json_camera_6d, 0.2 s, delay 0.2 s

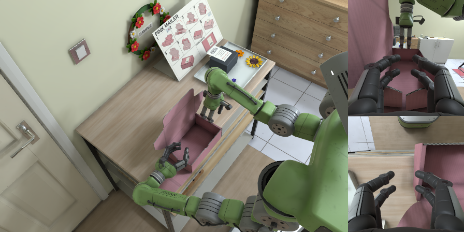R 178 -7 1424, 4 57 82, -63 65 -42, 43, tips 18 -32 147, 18 27 146, -18 29 145, -18 -32 146. L 36 145 1323, 63 -64 44, 78 48 -41, 24, tips 19 20 147, 18 -20 146, -18 -21 147, -18 19 147. Base. Camera 1265, -8 -57 -82
{"right": {"position": [0.178, -0.007, 1.424], "rotation": [0.779, 0.496, -0.384, -0.626, 0.655, -0.424], "gripper": 0.043, "thumb": [0.018, -0.032, 0.147], "index": [0.018, 0.027, 0.146], "middle": [-0.018, 0.029, 0.145], "ring": [-0.018, -0.032, 0.146]}, "left": {"position": [0.036, 0.145, 1.323], "rotation": [-0.048, -0.596, -0.801, 0.777, 0.482, -0.405], "gripper": 0.024, "thumb": [0.019, 0.020, 0.147], "index": [0.018, -0.020, 0.146], "middle": [-0.018, -0.021, 0.147], "ring": [-0.018, 0.019, 0.147]}, "base": [0.000, 0.000, 0.000]}

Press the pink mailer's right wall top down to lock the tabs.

{"right": {"position": [0.178, -0.006, 1.424], "rotation": [0.778, 0.489, -0.394, -0.625, 0.667, -0.406], "gripper": 0.054, "thumb": [0.018, -0.033, 0.146], "index": [0.018, 0.038, 0.149], "middle": [-0.018, 0.037, 0.149], "ring": [-0.018, -0.032, 0.146]}, "left": {"position": [0.038, 0.148, 1.328], "rotation": [-0.056, -0.591, -0.804, 0.776, 0.481, -0.408], "gripper": 0.024, "thumb": [0.019, 0.020, 0.147], "index": [0.018, -0.020, 0.147], "middle": [-0.018, -0.019, 0.147], "ring": [-0.018, 0.022, 0.147]}, "base": [0.000, 0.000, 0.000]}
